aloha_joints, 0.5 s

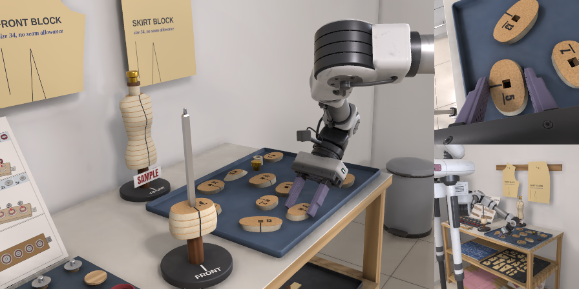R joints -50 96 121 110 113 101 -159, 665 164 781, -7 71 -71, 100 9 0, 47. Torso joints 629. Base. Camera 69 839 1213, 76 -58 -30, -62 -78 -5
[-0.865, 1.674, 2.113, 1.918, 1.966, 1.759, -2.770, 0.43, 0.629, 0.000, 0.000, 0.000]

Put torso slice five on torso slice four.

[-0.956, 1.832, 1.986, 2.034, 1.879, 1.787, -2.669, 0.40, 0.629, 0.000, 0.000, 0.000]
